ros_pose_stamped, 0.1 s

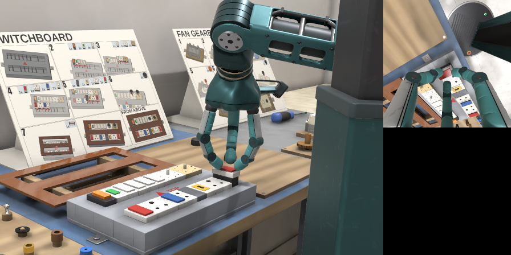R 195 164 73, 0 0 -100, -97 25 0, 23, tips 0 -19 152, 17 10 153, -18 11 153. Base. Camera -674 335 340, 97 -11 -23, -11 -99 4
pose: {position: {x: 0.1949, y: 0.1644, z: 0.0732}, orientation: {x: 0.613, y: -0.790, z: 0.002, w: 0.001}}
gripper: {position: 0.0229}
thumb: {thumb_x: 0.0000, thumb_y: -0.0190, thumb_z: 0.1525}
index: {index_x: 0.0166, index_y: 0.0096, index_z: 0.1527}
middle: {middle_x: -0.0182, middle_y: 0.0105, middle_z: 0.1526}
base: {forward: 0.0000, left: 0.0000, turn_left: 0.000}

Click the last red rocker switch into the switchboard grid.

pose: {position: {x: 0.1965, y: 0.1669, z: 0.0732}, orientation: {x: 0.613, y: -0.790, z: 0.002, w: 0.001}}
gripper: {position: 0.0132}
thumb: {thumb_x: 0.0000, thumb_y: -0.0140, thumb_z: 0.1525}
index: {index_x: 0.0116, index_y: 0.0066, index_z: 0.1527}
middle: {middle_x: -0.0132, middle_y: 0.0075, middle_z: 0.1526}
base: {forward: 0.0002, left: -0.0001, turn_left: 0.000}
